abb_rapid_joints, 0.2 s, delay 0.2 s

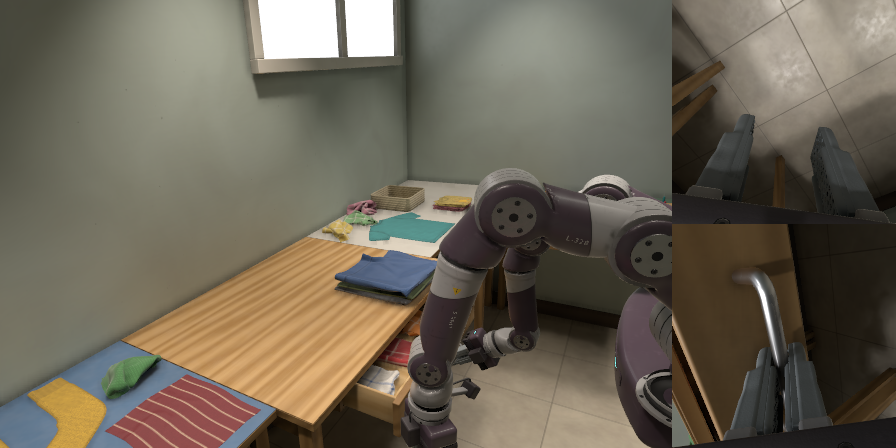R joints 1 66 46 75 0 -62 -91, 523 -192 701, 82 0 -58, -58 -1 -82, 10. L joints 18 35 27 102 0 15 32, 398 296 827, 0 0 -100, -76 64 0, 46. Torso joints 707. Base. Camera 173 857 1485, 53 -78 -32, -84 -54 -7
T_ROB_R: MoveAbsJ [0.7,65.9,46.1,75.0,-0.4,-61.6,-90.7], vmax, fine, tool0;
T_ROB_R: g_MoveTo 9.8;
T_ROB_L: MoveAbsJ [17.6,35.0,27.5,102.3,0.1,14.9,32.1], vmax, fine, tool0;
T_ROB_L: g_MoveTo 45.6;
Set_torso [707.1];
Set_base [0.0,0.0,0.0];

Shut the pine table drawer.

T_ROB_R: MoveAbsJ [0.5,69.5,40.2,68.4,-0.4,-53.1,-90.4], vmax, fine, tool0;
T_ROB_R: g_MoveTo 0.0;
T_ROB_L: MoveAbsJ [17.6,35.1,27.4,102.2,0.1,15.0,32.2], vmax, fine, tool0;
Set_base [-0.1,0.0,0.0];
